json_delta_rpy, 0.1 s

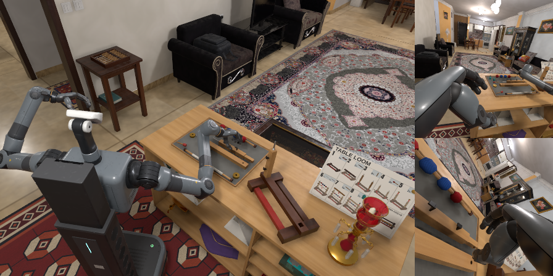R 549 -573 118, -16 -45 -88, 68 -69 23, 45, tips 16 16 123, 26 78 125, 6 78 125, -13 40 66. L 430 253 360, -23 -71 -66, -88 45 -18, 55, tips 17 -11 124, 27 -83 125, 6 -83 125, -16 -83 121. Base. Camera -656 -568 1223, 74 10 -66, 15 -99 2

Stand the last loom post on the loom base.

{"right": {"position": {"x": 10.6, "y": -1.3, "z": -0.7}, "rotation": {"roll": -0.2, "pitch": 3.7, "yaw": 2.4}}}
